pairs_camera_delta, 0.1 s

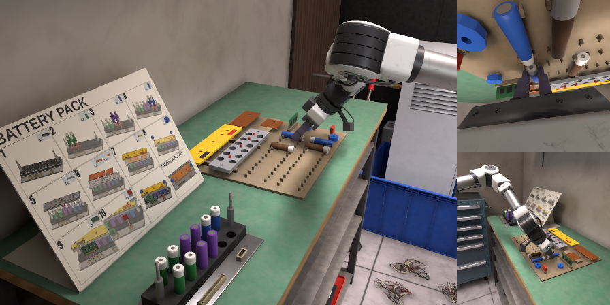R 198 -52 1276, -52 60 61, -46 41 -79, 17. Base. Camera 557, 0 -89 -45

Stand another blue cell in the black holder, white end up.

position x=+0 y=-1 z=+0 rotation rx=+0.0 ry=+0.0 rz=+0.0 grip=-8 | base forward=+0 left=+0 turn_left=+0.0
